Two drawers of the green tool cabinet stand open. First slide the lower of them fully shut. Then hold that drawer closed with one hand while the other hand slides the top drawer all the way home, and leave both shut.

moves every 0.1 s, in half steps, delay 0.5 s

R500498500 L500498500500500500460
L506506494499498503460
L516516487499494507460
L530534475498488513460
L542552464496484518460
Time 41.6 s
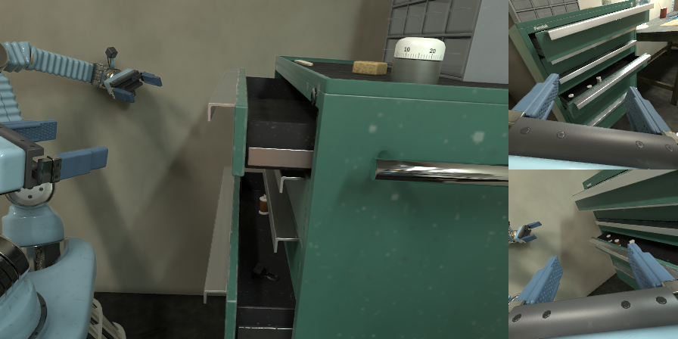C518 R440534377546507588586520454094e343524364 L423534522580507440442539428094e326517497

L555568454496480523460
L561576449497476527469
L564580447496474530500
R499498498500500500460 L564580447496474530500
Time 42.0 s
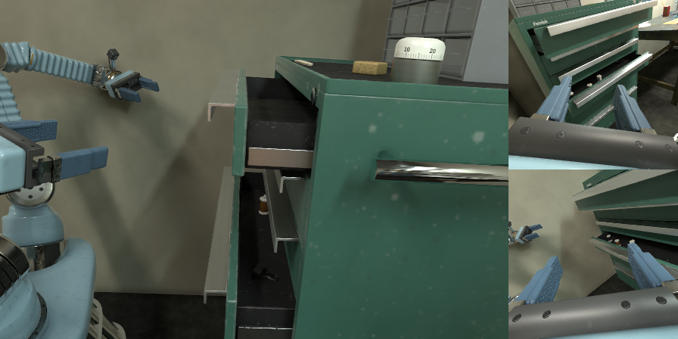C518 R440534377546507588586520453094e343524364 L425536520581509442443537426053e326517496

R503496501498500501460 L565580448496474530500
R506494503496502502460 L566580446496474530500
R512490509495506503460 L567580447496474530500
R517488514491508505460 L565578448495474528500
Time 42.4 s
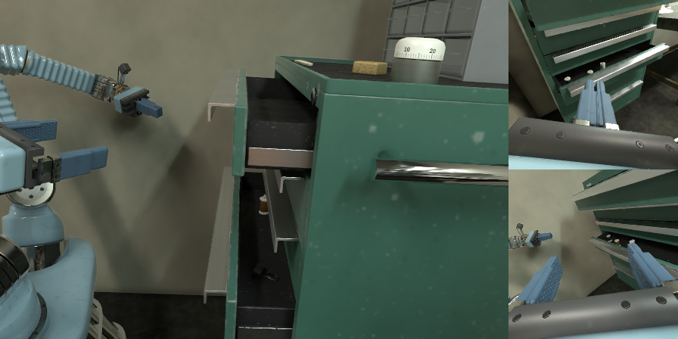C518 R440534377546507588586520453094e343524364 L436550511586521453449526418000e324517493

R524484519487510505460 L568578449495474528500
R529480520483512507466 L570576448495472528500
R535478522481514508500 L570570453495474528500
R538478523482514510500 L567562459496478525500
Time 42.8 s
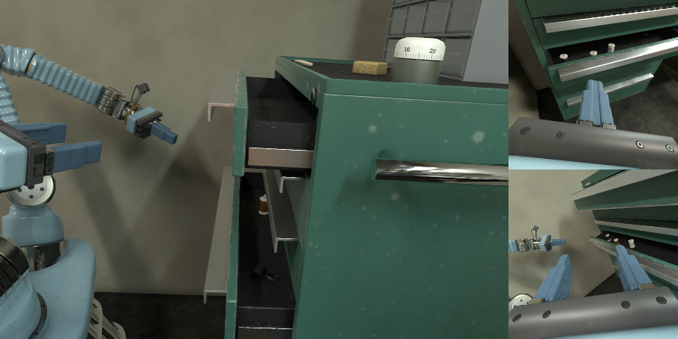C518 R441533377547509588586520452055e344524364 L450566501587537467460514409000e328516493

R538478525482514510500 L562544471497482520500
R538478523481514508500 L555522484498488513500
R539478522480516509500 L549506494
R541478521480516509500 L546500500499498503500
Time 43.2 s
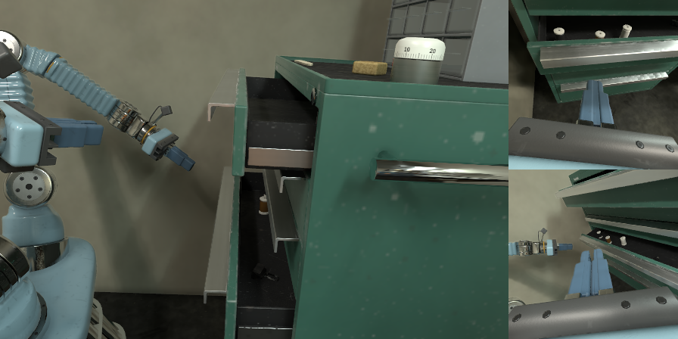C518 R445531380552517584582518446005e344523369 L461580492584551479473506404000e342513500

R540480519480516509500 L547498502
R541480516481516508500 L551496502
R543482515481516508500 L563494502
R546484514481514508500 L573494504
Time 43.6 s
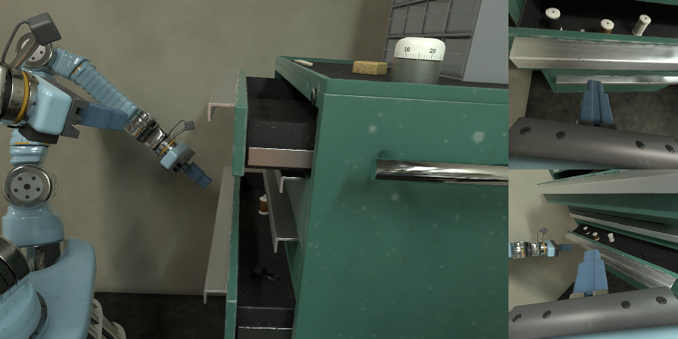C518 R453526386558533574574515435000e347520374 L475590486578562489485500401000e360513506

R545486512481514508500 L577496503
R546490509482514510500 L574496503
R540492506484514509500 L561496503
R533494502487512505500 L544496501
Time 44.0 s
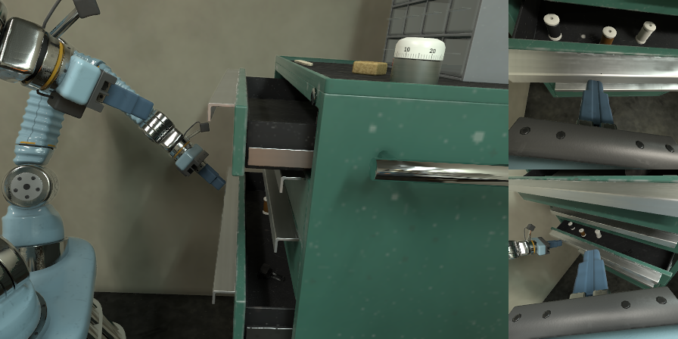C518 R462523389563547562566510425000e352517380 L485591486577563489486500401000e370515508

R523494501490508503500 L528494501
R517498498492504502500 L519494501
R510498497496502502500 L510496501
R504498498498502501500
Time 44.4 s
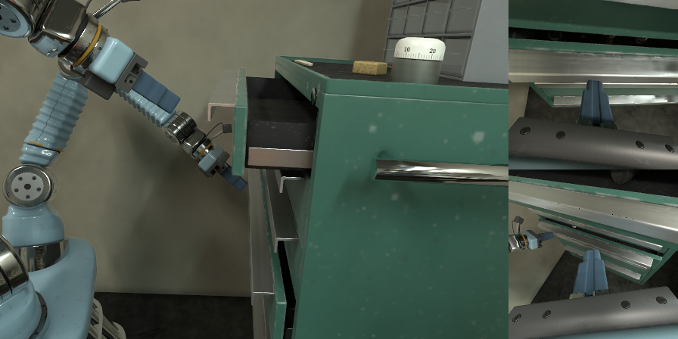C518 R471521392565558549558504418000e360514385 L499591486577563489486500401000e383519512

hold
hold
hold
hold
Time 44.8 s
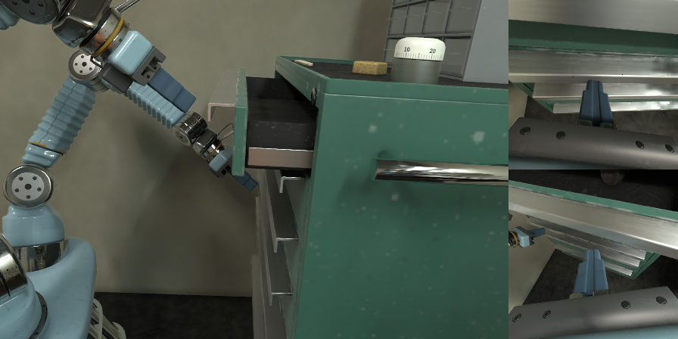C518 R476521392566563542554500416000e365512388 L505590486577563489486500401000e389522513

hold
R497496499
R497494499
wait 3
R512500500
R527502499
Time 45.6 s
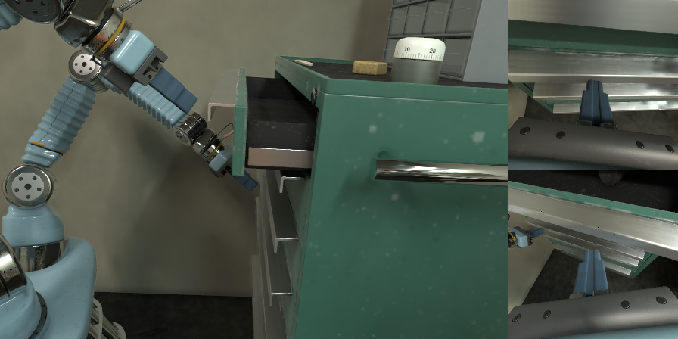C518 R476521392566563541553500415000e366512388 L505590486577563489486500401000e389522513

R537500500
R538498500
R544498501
R555498500e546490488
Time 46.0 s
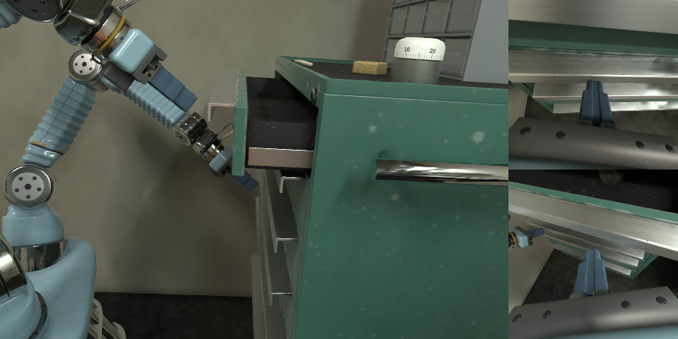C518 R476520392566563541553500415000e366512388 L505590486577563489486500401000e389522513

R566498500
R572498502
R572498502
R567498502
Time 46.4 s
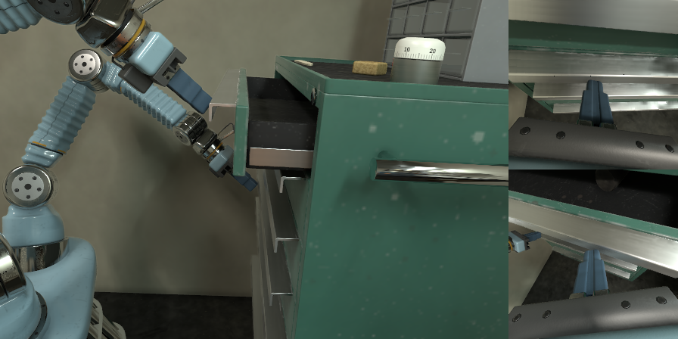C518 R483521392565563541553500415000e371511386 L505590486577563489486500401000e389522513

R553498501
R538498500
R523498501
R514496501
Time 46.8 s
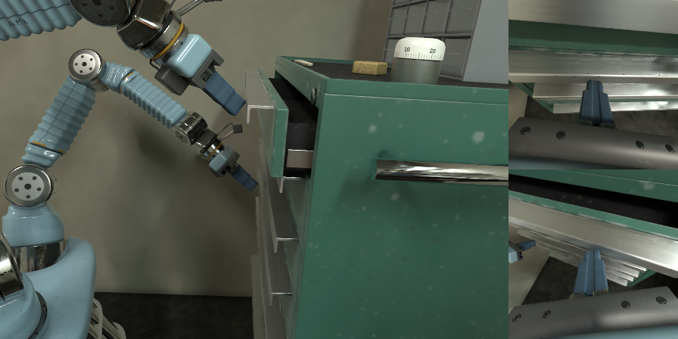C518 R496521393566563541553500415000e382509382 L505590486577563489486500401000e389522513

hold
hold
hold
R490496499 L493496499
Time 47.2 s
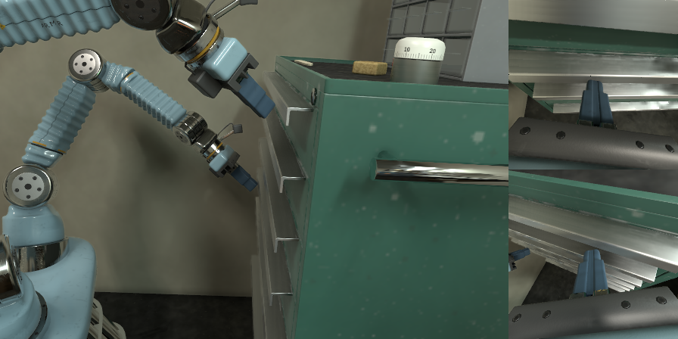C518 R506521393566564541553500415000e392508377 L505590486577563489486500401000e389522513

R474496498501500497540 L474496498500500500540
R446496497499500498540 L446496497500500500540
R426494497500500500540 L426496497500500500540
R418496497500500500540 L420496496500500500540
R421498497500500500540 L423498497500500500540
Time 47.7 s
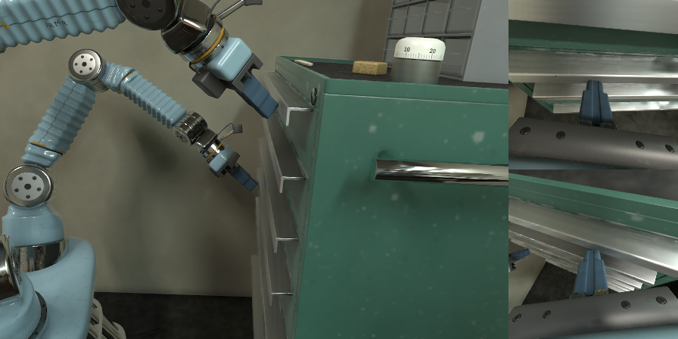C518 R507521393565564541553500415000e393509376 L505590486577563489486500401000e389522513

R437498498500500500540 L439498497500500500540
R458498498500500500532 L458500498500500500538
R478498498 L478500498
L492500498
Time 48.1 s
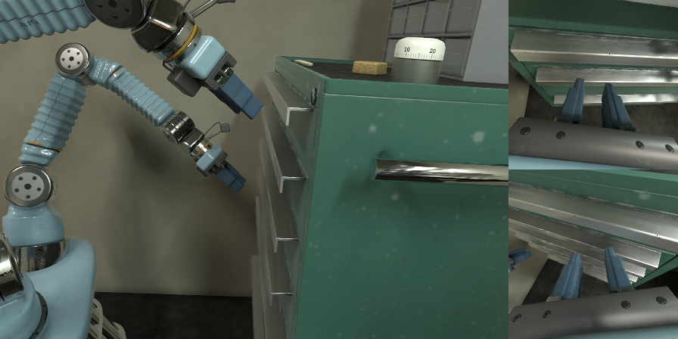C518 R497521392566563541553500415041e385509380 L494590486577563489486500401035e381519511

hold
hold
hold
hold
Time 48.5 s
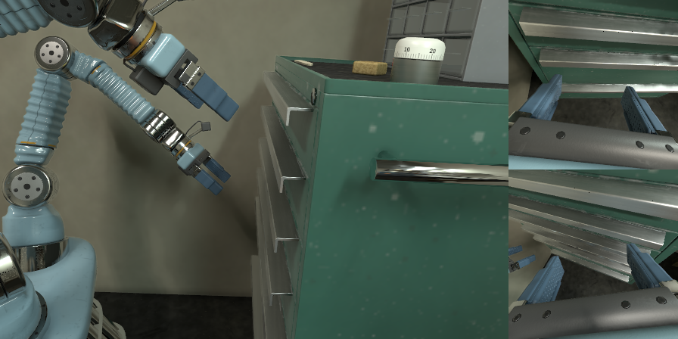C518 R486521392566563541553500415094e374510385 L484590486577562489486500401092e370515509

hold
L497494499
hold
hold
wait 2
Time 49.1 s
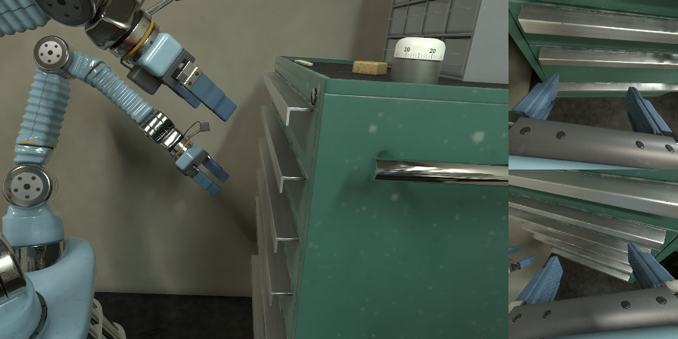C518 R485521392566563541553500415094e373510385 L483590486577563489486500401094e369515508

hold
hold
hold
hold
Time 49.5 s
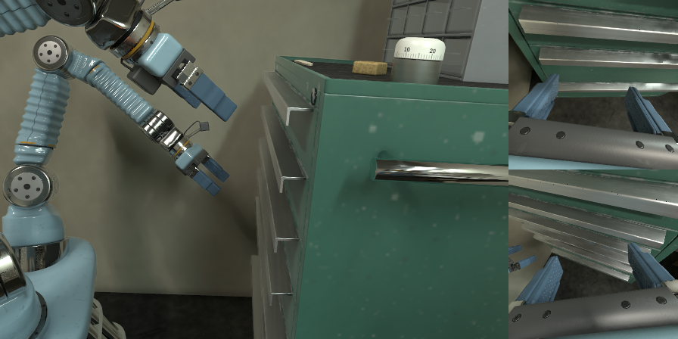C518 R485521392566563541553500415094e373510385 L483590486577563489486500401094e369515508

hold
hold
hold
hold
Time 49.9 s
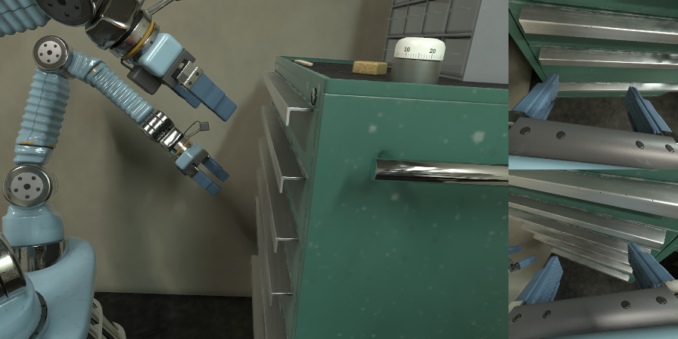C518 R485521392566563541553500415094e373510385 L483590486577563489486500401094e369515508

hold
hold
hold
hold
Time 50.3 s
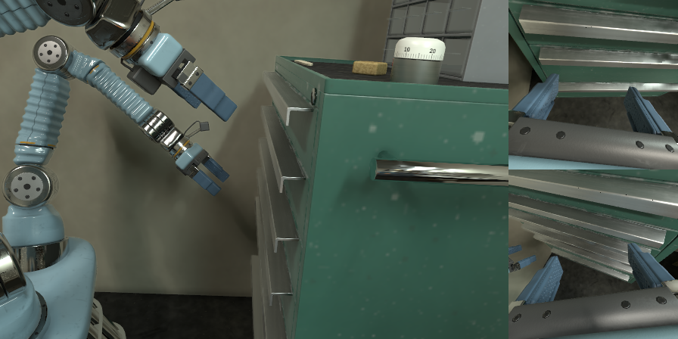C518 R485521392566563541553500415094e373510385 L483590486577563489486500401094e369515508

done
